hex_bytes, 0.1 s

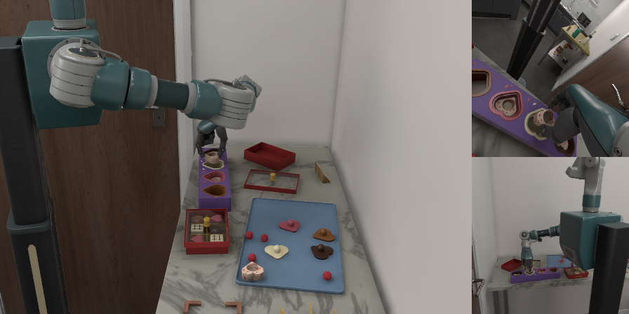R -68 636 1404, -1 100 0, -100 -1 -7, 22, tips 15 21 124, 15 71 126, 7 45 64, -10 43 57, -22 41 53. Base. Camera 716, 1 42 91, 100 -1 0

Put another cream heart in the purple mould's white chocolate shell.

8017F381A8008007E4ECA800800800800800800800800800800800800800800800800800800
